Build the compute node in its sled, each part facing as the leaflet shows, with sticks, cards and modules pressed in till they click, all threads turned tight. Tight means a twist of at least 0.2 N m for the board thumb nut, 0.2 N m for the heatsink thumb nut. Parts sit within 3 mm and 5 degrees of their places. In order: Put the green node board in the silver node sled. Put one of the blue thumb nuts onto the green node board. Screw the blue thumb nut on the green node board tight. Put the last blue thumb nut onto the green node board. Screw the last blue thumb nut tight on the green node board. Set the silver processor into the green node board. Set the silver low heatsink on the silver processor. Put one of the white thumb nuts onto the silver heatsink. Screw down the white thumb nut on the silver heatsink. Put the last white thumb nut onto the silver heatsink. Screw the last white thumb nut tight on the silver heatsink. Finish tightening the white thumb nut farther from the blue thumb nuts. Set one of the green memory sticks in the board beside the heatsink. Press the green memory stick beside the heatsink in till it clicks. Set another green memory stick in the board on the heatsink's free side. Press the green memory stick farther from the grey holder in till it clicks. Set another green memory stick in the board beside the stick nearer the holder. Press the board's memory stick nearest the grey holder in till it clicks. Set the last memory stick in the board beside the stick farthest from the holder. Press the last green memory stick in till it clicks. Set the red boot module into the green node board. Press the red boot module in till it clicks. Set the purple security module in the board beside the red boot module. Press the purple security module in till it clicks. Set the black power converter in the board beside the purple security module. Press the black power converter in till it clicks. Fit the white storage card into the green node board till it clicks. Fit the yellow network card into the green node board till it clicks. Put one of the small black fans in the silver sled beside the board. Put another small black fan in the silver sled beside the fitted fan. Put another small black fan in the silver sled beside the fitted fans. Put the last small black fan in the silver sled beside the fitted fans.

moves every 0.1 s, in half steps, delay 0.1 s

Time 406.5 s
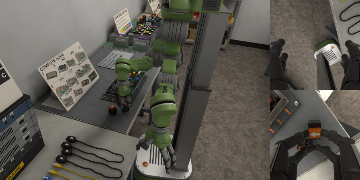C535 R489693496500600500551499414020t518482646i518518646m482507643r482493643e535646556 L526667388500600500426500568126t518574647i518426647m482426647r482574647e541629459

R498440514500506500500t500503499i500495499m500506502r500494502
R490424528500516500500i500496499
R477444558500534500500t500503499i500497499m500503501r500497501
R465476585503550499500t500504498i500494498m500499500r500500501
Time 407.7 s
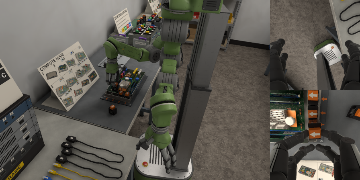C535 R471684537501600500469500405021t518482647i518518647m482509644r482491644e534649572 L526667388500600500426500568126t518574647i518426647m482426647r482574647e541629459

R501520503t500503499m500505502r500495502
Ri500496498m500504501r500496501
Rt500502499i500496499r500497501
Rm500502500
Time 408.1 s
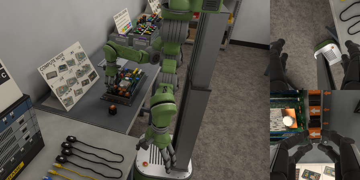C535 R471688537501600501468501405022t518481647i518519647m482514646r482485645e534650573 L526667388500600500426500568126t518574647i518426647m482426647r482574647e541629459

R504500502i500496499m500501500
R504508502497500501500t500506498i500492497m500496499r500504499
R504514502497500503500t500508497i500488495m500493497r500507497
R501518503497500503500t500509497i500487495m500492497r500509497
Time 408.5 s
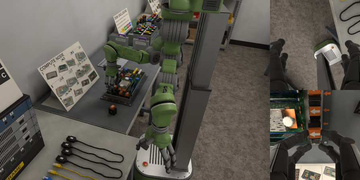C535 R471689537500600500468500405021t518481647i518518647m482514645r482486646e535651573 L526667388500600500426500568126t518574647i518426647m482426647r482574647e541629459

R502518501i500488496r500506498
R502512501i500489497m500498500r500502500
Rt500507498i500491498m500501501r500498501
Rt500505499i500493498m500504502r500496502
